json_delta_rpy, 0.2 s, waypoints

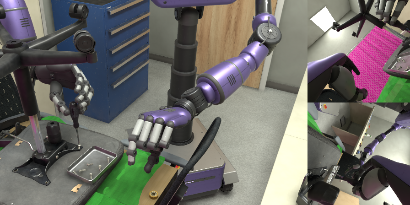R 532 -662 918, 96 5 -27, -4 100 6, 26, tips 26 55 218, 37 107 219, 7 108 219, -21 102 213, -48 106 191. L 811 -474 846, 55 -51 -66, -27 64 -72, 45, tips 27 -33 218, 27 -131 220, 11 -76 130, -17 -70 116, -37 -68 104. Camera 1647 -705 1605, -81 26 -52, 29 96 2

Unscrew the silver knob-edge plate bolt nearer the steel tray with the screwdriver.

{"right": {"position": {"x": 1.9, "y": -3.9, "z": -2.1}, "rotation": {"roll": -0.7, "pitch": 0.1, "yaw": 6.9}, "grip": 0.06, "thumb": {"thumb_x": 3.7, "thumb_y": 26.9, "thumb_z": -8.0}, "index": {"index_x": -1.2, "index_y": -19.8, "index_z": -6.8}, "middle": {"middle_x": 0.7, "middle_y": -7.0, "middle_z": -2.5}}, "left": {"position": {"x": 0.3, "y": -0.3, "z": -0.4}, "thumb": {"thumb_x": 0.0, "thumb_y": 0.1, "thumb_z": 0.0}, "index": {"index_x": -0.2, "index_y": 0.4, "index_z": 0.0}, "middle": {"middle_x": 0.0, "middle_y": -0.1, "middle_z": -0.4}, "ring": {"ring_x": -0.2, "ring_y": -0.8, "ring_z": -0.4}, "little": {"little_x": 0.3, "little_y": -0.5, "little_z": -0.4}}}
